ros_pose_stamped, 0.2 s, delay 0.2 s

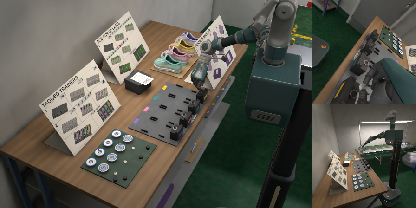R 377 -427 912, 1 0 -100, 14 99 0, 3, tips 18 33 106, 18 58 108, 6 44 67, -10 41 60, -21 40 55. Base. Camera 84 1123 2115, 26 -72 -65, -94 -34 0
pose: {position: {x: 0.3772, y: -0.4266, z: 0.9123}, orientation: {x: 0.069, y: 0.998, z: 0.000, w: 0.003}}
gripper: {position: 0.0027}
thumb: {thumb_x: 0.0175, thumb_y: 0.0335, thumb_z: 0.1064}
index: {index_x: 0.0183, index_y: 0.0581, index_z: 0.1080}
middle: {middle_x: 0.0062, middle_y: 0.0443, middle_z: 0.0672}
ring: {ring_x: -0.0096, ring_y: 0.0414, ring_z: 0.0599}
little: {little_x: -0.0210, little_y: 0.0399, little_z: 0.0546}
base: {forward: 0.0000, left: 0.0000, turn_left: 0.000}

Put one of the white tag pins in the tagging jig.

pose: {position: {x: 0.3785, y: -0.4316, z: 0.8935}, orientation: {x: 0.070, y: 0.998, z: -0.001, w: 0.002}}
gripper: {position: 0.0000}
thumb: {thumb_x: 0.0178, thumb_y: 0.0364, thumb_z: 0.1055}
index: {index_x: 0.0192, index_y: 0.0545, index_z: 0.1059}
middle: {middle_x: 0.0062, middle_y: 0.0444, middle_z: 0.0670}
ring: {ring_x: -0.0097, ring_y: 0.0414, ring_z: 0.0593}
little: {little_x: -0.0211, little_y: 0.0400, little_z: 0.0542}
